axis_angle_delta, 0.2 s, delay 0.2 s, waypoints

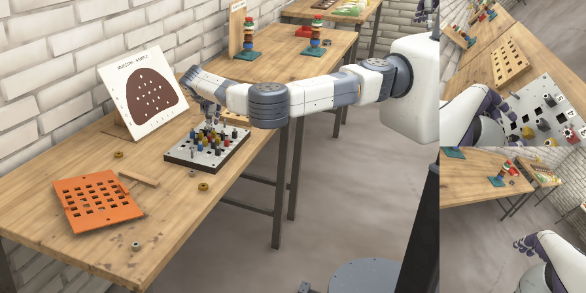R 398 -340 327, 0 0 -100, 88 -48 0, 96, tips 15 -12 123, 21 106 124, 4 106 125, -13 107 122, -28 104 102. L 441 525 76, 3 -2 -100, -65 76 -4, 18, tips 15 -22 124, 16 -67 125, 6 -43 73, -10 -40 66, -21 -39 59. Base. Camera -731 1107 726, 77 -40 -49, -46 -89 0

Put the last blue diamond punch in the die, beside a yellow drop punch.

right position: -0.1 -0.1 0.1
left position: 8.5 -3.2 5.0; rotation: 0.01 0.02 1.00 39.4; gripper: 1.3; thumb: 0.0 -0.4 0.0; index: 0.0 0.0 0.0; middle: 0.0 0.0 0.1; ring: 0.0 0.0 -0.1; little: 0.0 0.0 0.0
base: 0.0 0.0 0.0
